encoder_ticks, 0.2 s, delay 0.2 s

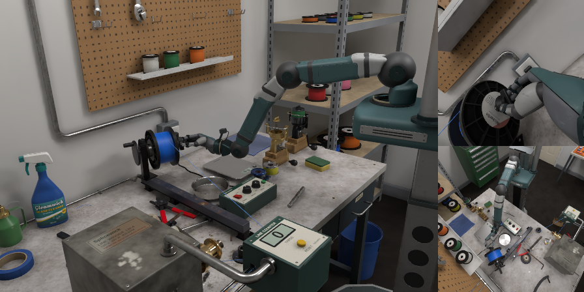R joints -11 89 65 -64 88, 803 174 975, 67 74 -2, 74 -67 2, 20, tips 16 27 124, 21 62 125, 4 62 125. Torso joints 811. Base. Camera -92 1358 1546, 48 -79 -37, -86 -51 -3
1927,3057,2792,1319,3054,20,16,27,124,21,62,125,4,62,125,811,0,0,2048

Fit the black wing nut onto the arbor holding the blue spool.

1918,3070,2754,1345,3029,5,18,48,117,21,49,121,5,55,122,811,0,0,2048
